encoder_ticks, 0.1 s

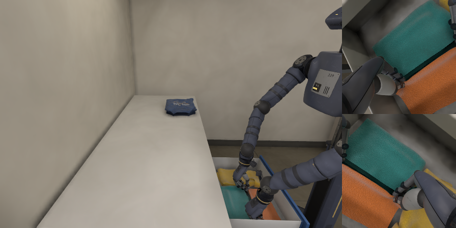R joints 41 1 -89 49 48 -48 63, 430 60 699, -50 18 -85, 86 4 -50, 0, tips 15 40 124, 22 51 126, 6 52 125, -13 47 122, -27 49 110. L joints 55 35 -113 65 73 -32 40, 440 244 700, -50 -3 -86, -86 12 50, 0, tips 15 -41 124, 22 -52 126, 2 -50 125, -13 -47 122, -28 -49 110. Torso joints 828. Base. Camera 868 888 1487, -2 -93 -38, -100 2 0
2515,2059,1036,2604,2593,1498,2769,0,15,40,124,22,51,126,6,52,125,-13,47,122,-27,49,110,2669,2444,765,2790,2884,1687,2505,0,15,-41,124,22,-52,126,2,-50,125,-13,-47,122,-28,-49,110,828,0,0,2048

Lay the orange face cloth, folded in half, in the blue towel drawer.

2515,2061,1035,2608,2586,1501,2773,0,18,60,114,20,42,121,5,52,123,-13,56,123,-29,59,111,2670,2442,764,2790,2878,1682,2512,0,17,-61,114,20,-43,121,3,-51,123,-13,-55,122,-29,-54,110,828,0,0,2048
